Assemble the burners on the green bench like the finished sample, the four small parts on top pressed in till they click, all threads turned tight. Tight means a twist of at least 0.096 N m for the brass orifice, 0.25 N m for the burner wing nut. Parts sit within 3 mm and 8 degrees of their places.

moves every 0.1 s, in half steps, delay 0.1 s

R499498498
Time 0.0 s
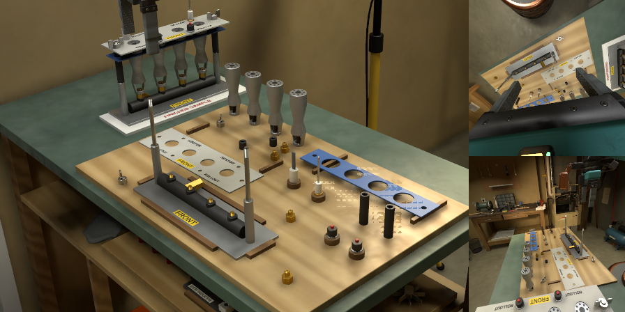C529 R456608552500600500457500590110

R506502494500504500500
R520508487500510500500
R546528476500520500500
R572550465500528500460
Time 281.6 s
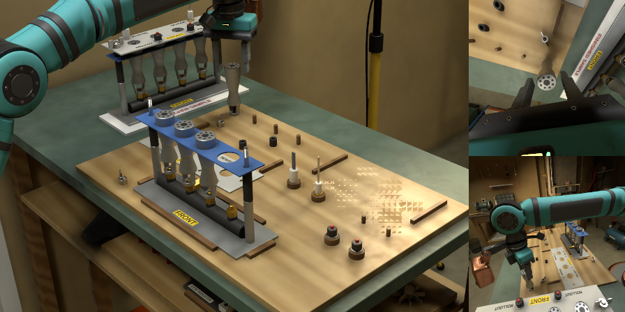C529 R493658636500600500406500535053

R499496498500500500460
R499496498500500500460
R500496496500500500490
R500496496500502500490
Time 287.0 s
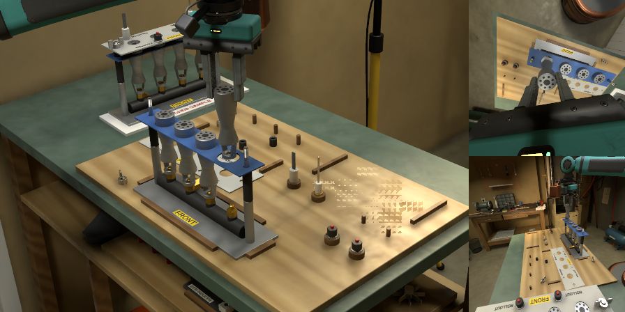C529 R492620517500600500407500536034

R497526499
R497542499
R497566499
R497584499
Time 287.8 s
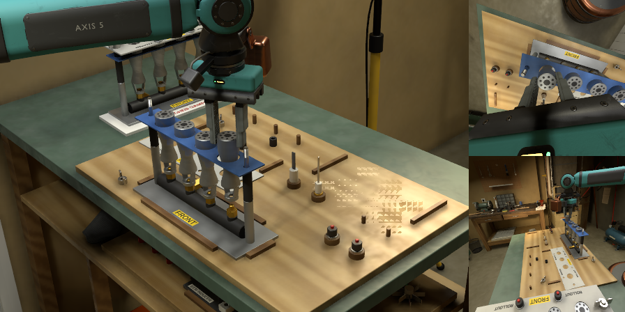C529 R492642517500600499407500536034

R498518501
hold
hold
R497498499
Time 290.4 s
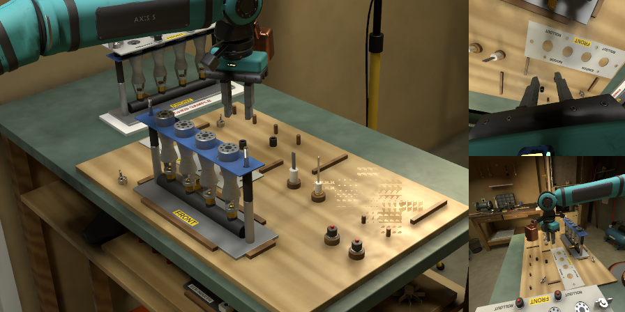C529 R496660581500600499407500536031

R503574559
R501556532
R499532510
R499514503
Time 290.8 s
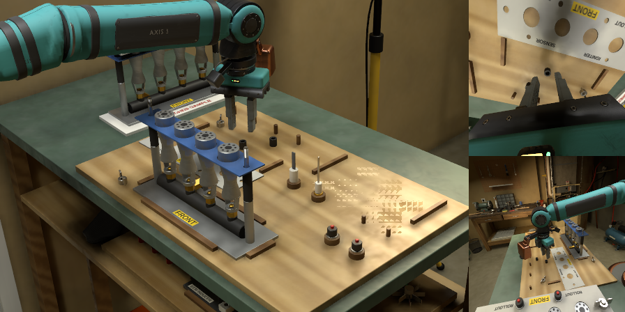C529 R497674594500600500407500536031

R500504500
hold
hold
hold
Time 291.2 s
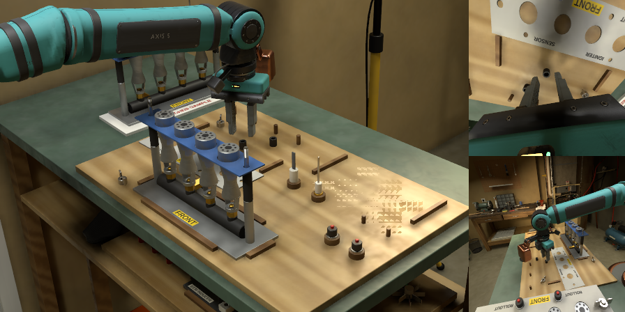C529 R497676594500600500407500536031

hold
hold
R498496497
R500496496
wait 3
R499516498
R499532498
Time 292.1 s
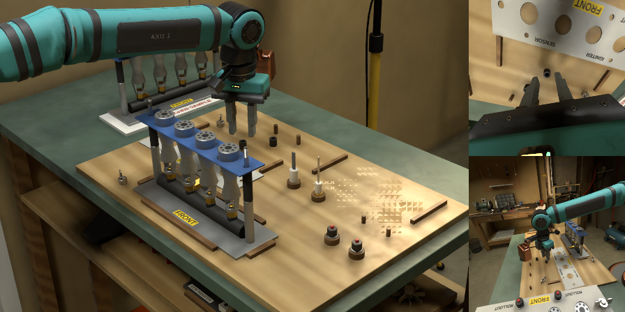C529 R497676594500600500407500536031

R499542498
R497534499
R497520499
hold
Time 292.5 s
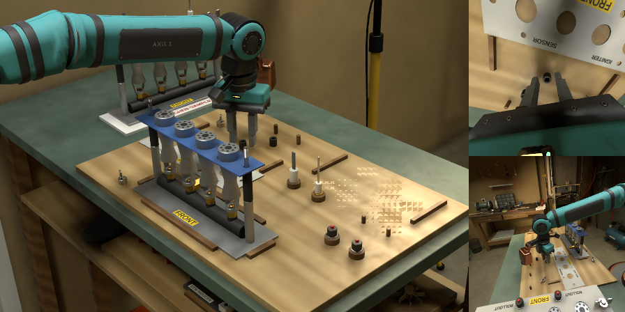C529 R497682594500600500407500536031

hold
R499498498500500500468
hold
hold
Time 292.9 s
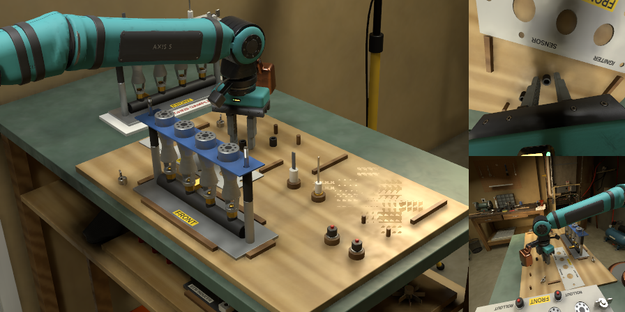C529 R497684594500600500407500536028

hold
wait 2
R493476493500498500500
R485454488
R466422471500494500500
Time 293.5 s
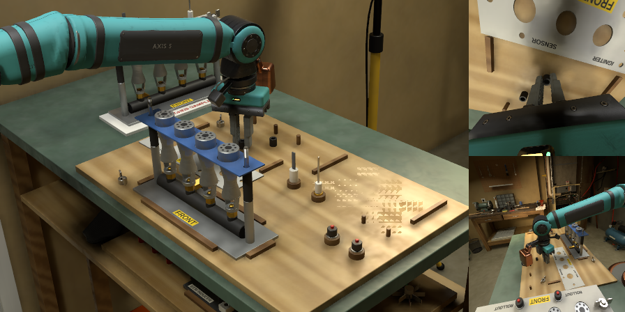C529 R497682594500600500406500535015

R451404458500490500500
R433390445500488500500
R427388439500488500500
R421390436500486500500
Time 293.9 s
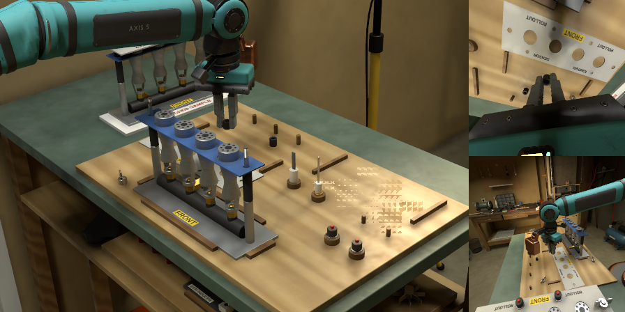C529 R490668588500600500405500531015

R420394434500486500500
R416398432500486500500
R416400432500486500500
R415406430498484501500
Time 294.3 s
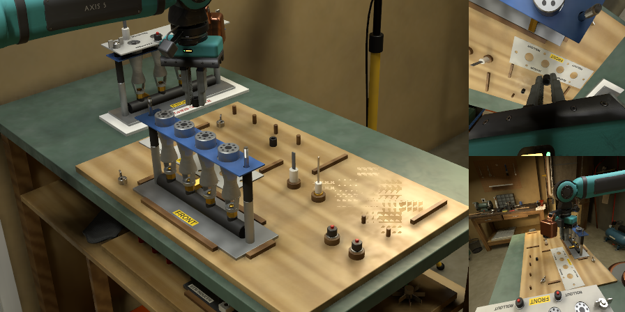C529 R474647575500600500402500521015

R418414431498484501500
R427436439498488501500
R442458451500490500500
R461488467
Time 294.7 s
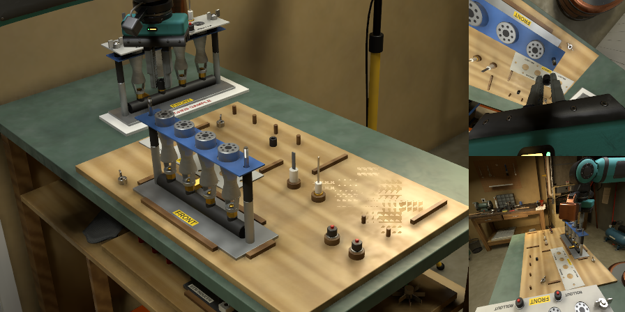C529 R460633563500600500401501513015

R476506480501496502500
R487514489
R492510495
hold
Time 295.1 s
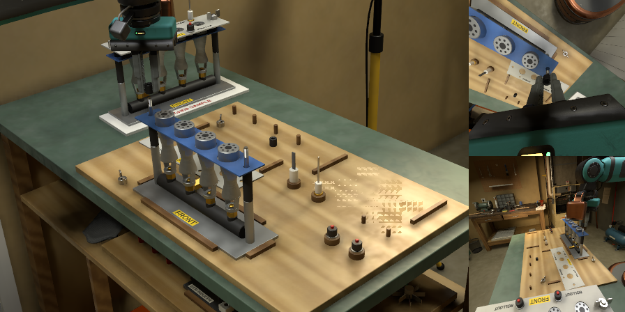C529 R456634560500600500401500510015

hold
hold
R500502500
R498506501
R497510499
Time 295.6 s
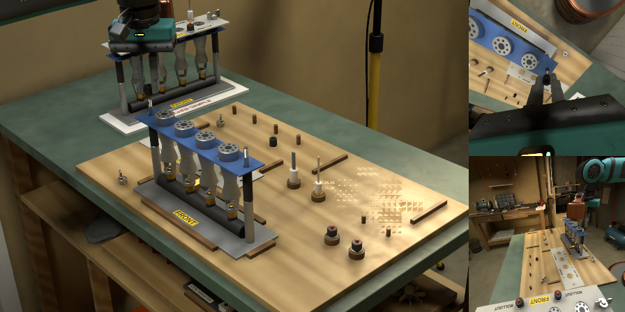C529 R456635560500600500401500510015

R497510499
R498510497
R499514498
R499526498
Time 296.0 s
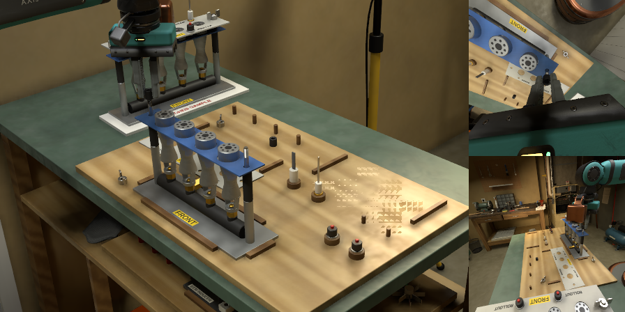C529 R456637560500600500401500510015

R499536498
R499538498
R499532498
R499520498
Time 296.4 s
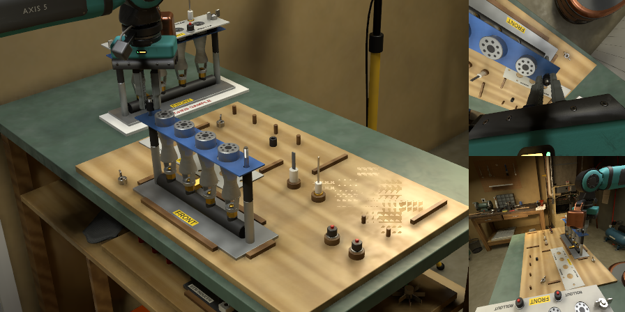C529 R456644560500600500401500510015

hold
hold
hold
R499498498499500498515
hold
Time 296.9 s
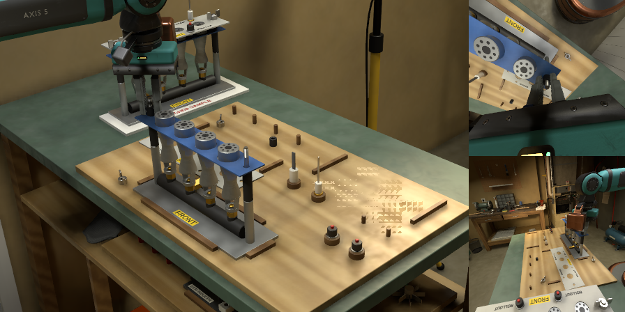C529 R456645560500600500401500510015

hold
hold
R497486499
R498466501
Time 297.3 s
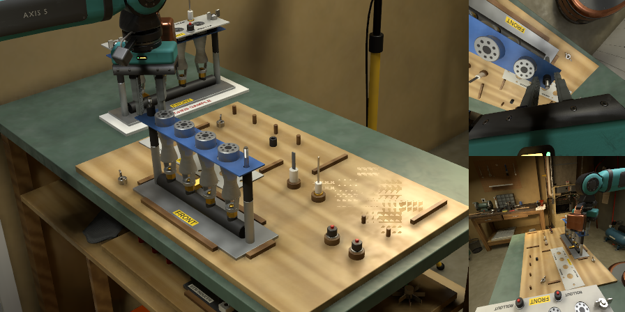C529 R456646560500600500401500510030

R508446505
R523438514
R551452530
R579480548
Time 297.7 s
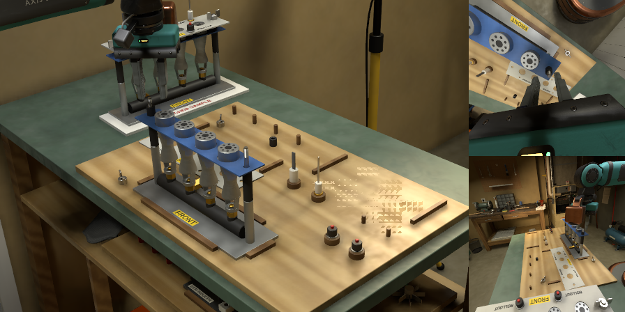C529 R458637562500600500401500510030

R599514559500500500503
R608540565
R608556565
R605564565
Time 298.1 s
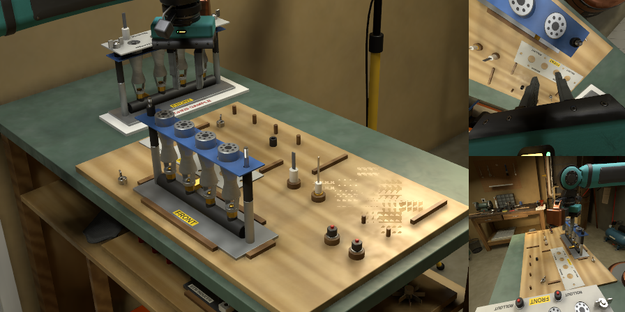C529 R476640572500600500401500510033

R604570563
R600576560
R598582560
R594586557
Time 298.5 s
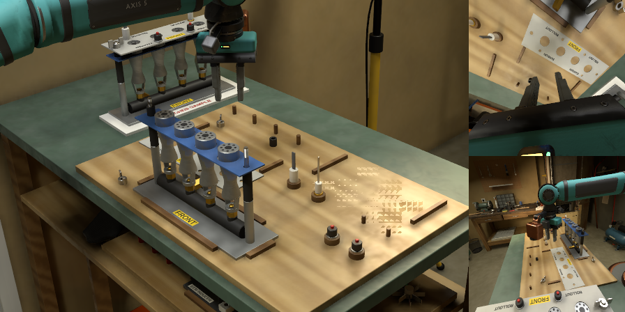C529 R494653584500600500401500510033

R588588552
R578588546
R561576535
R540562523
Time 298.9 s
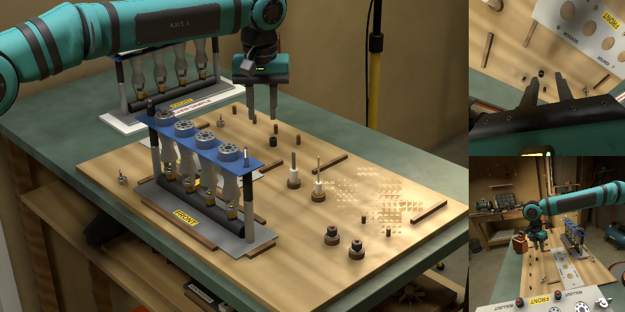C529 R510669593500600500401500510033

R520540509
R507520503
R500506500
hold
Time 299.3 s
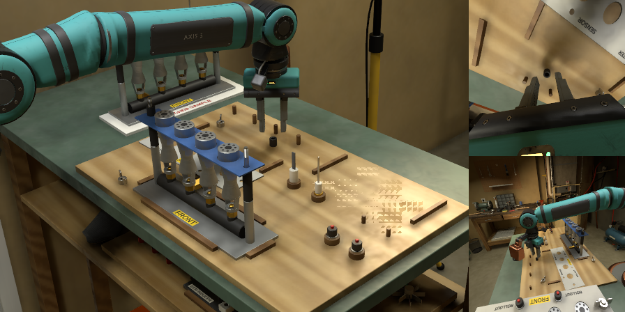C529 R514676596500600500401500510033

hold
hold
R499516498
R498532497
R498542497
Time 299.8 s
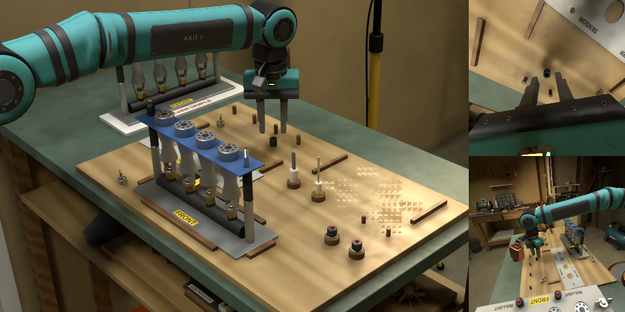C529 R513678596501600500401501510033

R498534497
R499518498
hold
hold
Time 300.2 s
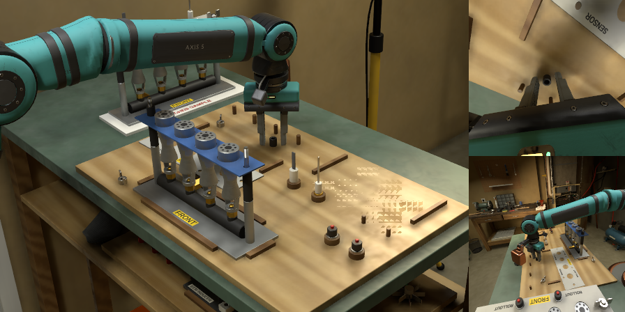C529 R513684596500600500401500510033

R499498498500500500467
hold
hold
hold
hold
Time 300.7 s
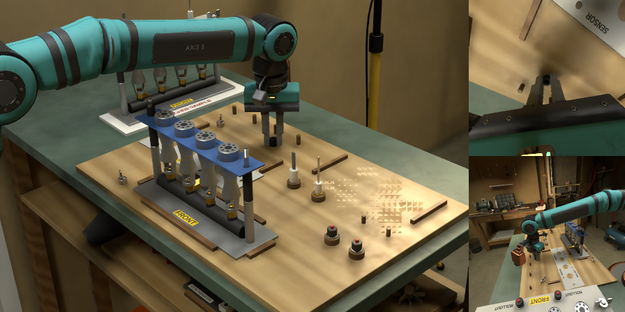C529 R513684596500600500401500510015

hold
R496476490
R495456477
R489428448
R486416420
R480410395
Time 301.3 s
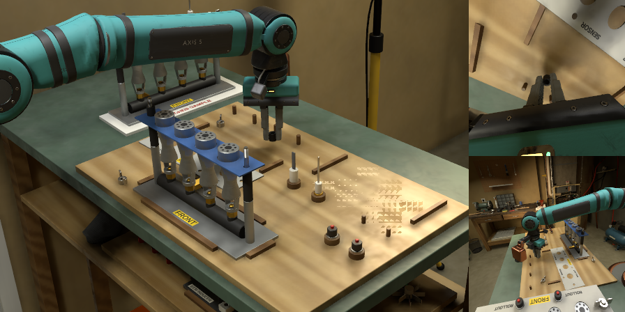C529 R513679594500600500401500510015

R478412384
R479416377
R479418377
R478422375
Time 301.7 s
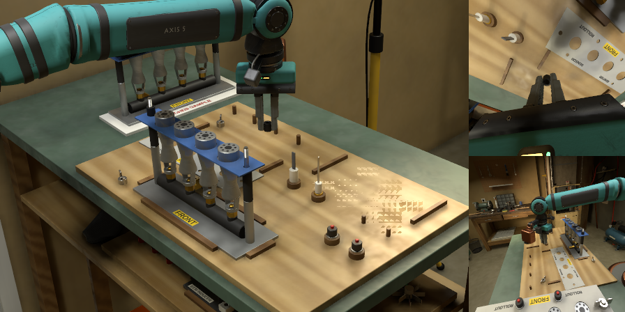C529 R510663573501600500401501510015

R477424374
R476426372
R477428371
R477430371
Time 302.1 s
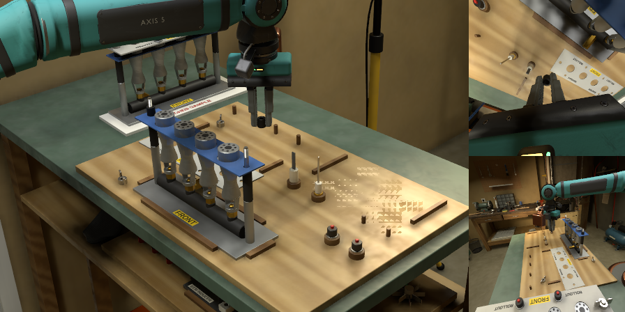C529 R506649551500600500401500510015

R476434369
R476438369
R476446372
R478458387
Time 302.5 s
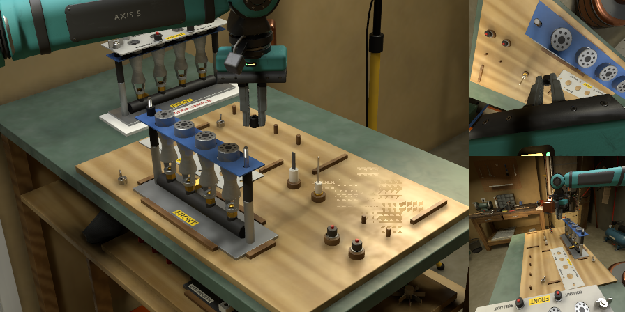C529 R502638528500600500401500510015

R483474407
R486494436
R492510460
R494512483
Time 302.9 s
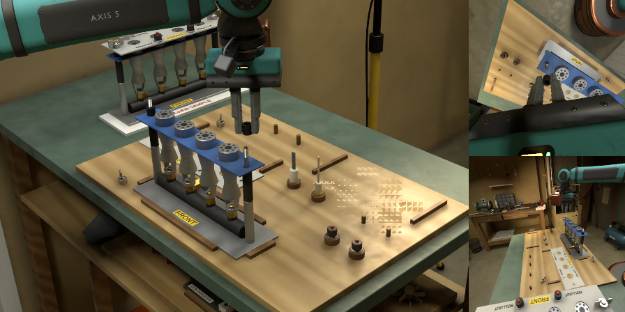C529 R499632510500600500401500510015

R496508493
hold
hold
hold
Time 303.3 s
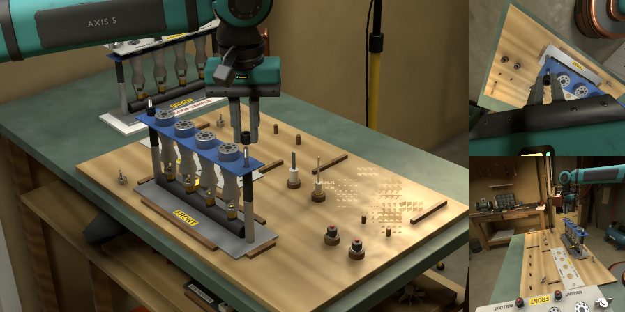C529 R499635507500600500401500510015

R498496501
hold
R498496504
hold
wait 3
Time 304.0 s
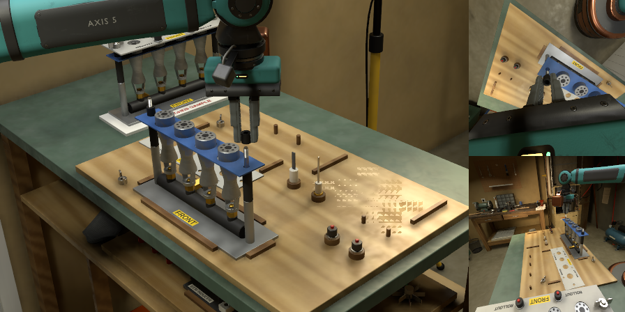C529 R499634508500600500401500510015

R496502500
R496506500
R496510500
R497510499
R498510501
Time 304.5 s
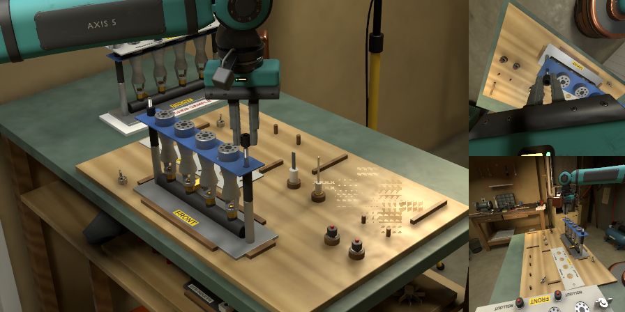C529 R499636508500600500401500510015

R498514501
R498524501
R497536499
R497538499
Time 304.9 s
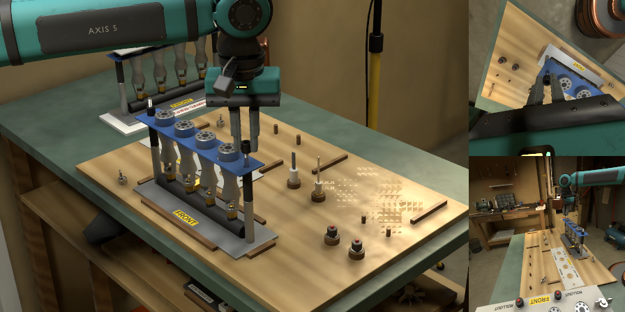C529 R499640508500600500401500510015

R497532499
R497520499
hold
hold
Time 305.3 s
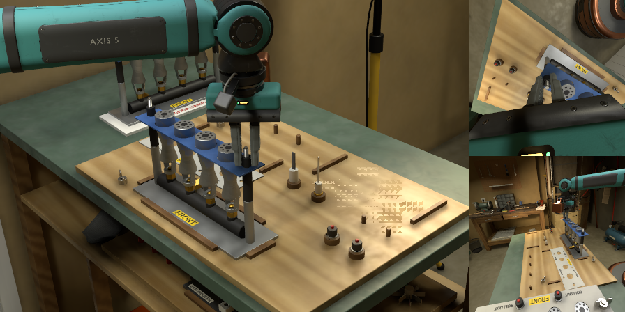C529 R499645508500600500401500510015

hold
R498498501500500500515
hold
hold
hold
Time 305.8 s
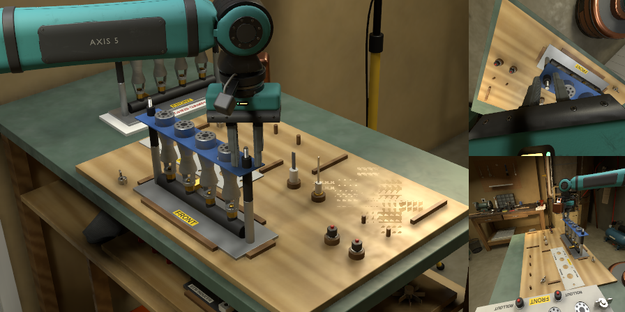C529 R499645508500600500401500510030

R496486500
R497464502
R494442513500502500500
R488430533500508500500
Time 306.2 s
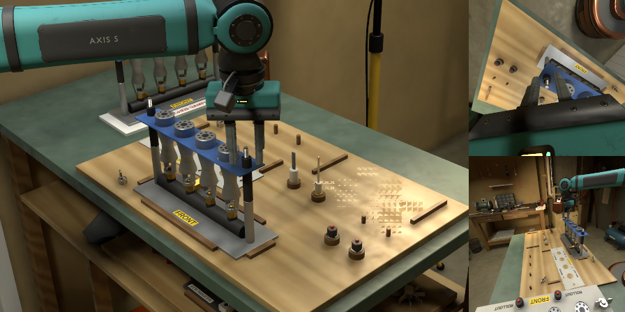C529 R499644508500600500401500510030

R477442566500518500500
R466464601500528500500
R460490626500534500520
R456514635500538500500
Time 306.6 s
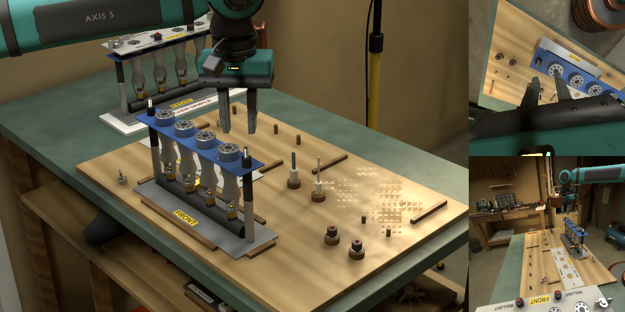C529 R496634515500600500401500517030

R455530633500538500500
R454542631502538499500
R457550629502536499500
R458560627503536501500
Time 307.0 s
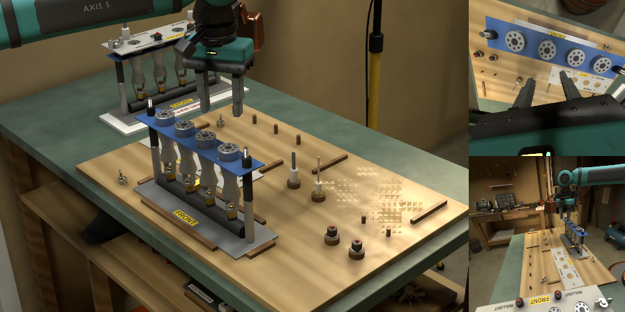C529 R488638541500600499409501541050

R460566623503534501500
R461574620501534502500
R462580615500532500500
R464590609500530500500
